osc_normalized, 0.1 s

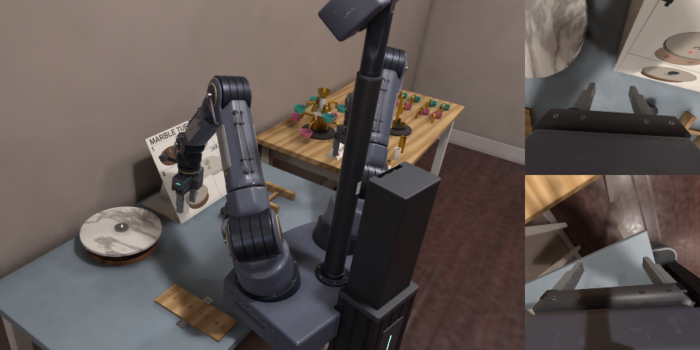R 346 -516 142, 0 0 -100, -99 11 0, 110. L 511 79 93, 7 3 -100, 38 -92 0, 62. Base. Camera -565 805 963, 62 -61 -50, -67 -74 7

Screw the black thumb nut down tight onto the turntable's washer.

[0.000, 0.000, 0.000, 0.000, 0.000, 0.000, -1.00, -0.021, -0.099, -0.007, -0.008, 0.017, 0.112, -0.12, 0.000, 0.000, 0.000]
